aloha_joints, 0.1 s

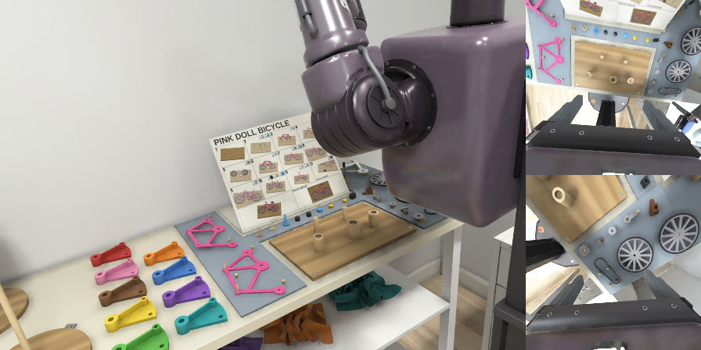R joints 112 73 -117 128 -82 2 87, 360 -294 944, -1 1 -100, 84 -55 -1, 110. L joints 157 0 -130 113 -27 48 -153, 375 -24 1097, 0 0 -100, 0 -100 0, 110. Torso joints 738. Base. Camera -305 587 1376, 81 -44 -37, -52 -84 -13
[2.743, 0.004, -2.267, 1.978, -0.470, 0.845, -2.672, 1.00, 1.955, 1.270, -2.036, 2.230, -1.425, 0.034, 1.515, 1.00, 0.738, 0.000, 0.000, 0.000]

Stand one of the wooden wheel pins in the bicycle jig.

[2.738, 0.005, -2.264, 1.976, -0.477, 0.840, -2.649, 1.00, 1.955, 1.270, -2.036, 2.230, -1.425, 0.034, 1.515, 1.00, 0.738, 0.000, 0.000, 0.000]
